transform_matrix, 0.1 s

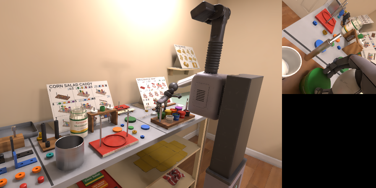R 394 -84 936, 1 0 -100, 26 97 1, 31, tips 12 16 104, 20 59 105, 5 60 105, -8 34 56. Base. Camera -291 806 1317, 70 -68 -23, -69 -72 6
matrix: -0.966 0.258 0.014 0.394 0.258 0.966 0.004 -0.084 -0.012 0.007 -1.000 0.936; gripper: 0.031; thumb: 0.012 0.016 0.104; index: 0.020 0.059 0.105; middle: 0.005 0.060 0.105; ring: -0.008 0.034 0.056
base: 0.000 0.000 0.000

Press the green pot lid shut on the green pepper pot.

matrix: -0.967 0.257 0.002 0.394 0.257 0.967 0.002 -0.087 -0.001 0.003 -1.000 0.935; gripper: 0.029; thumb: 0.013 0.019 0.105; index: 0.020 0.060 0.106; middle: 0.006 0.060 0.105; ring: -0.009 0.034 0.056
